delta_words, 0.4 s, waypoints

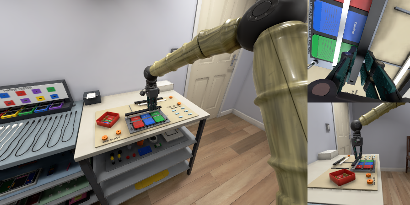R -11 409 654, 2 100 1, -40 0 92, 20. Camera 474, 0 50 87, 100 0 0

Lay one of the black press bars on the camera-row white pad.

R down 10 tipaway 0 close 6
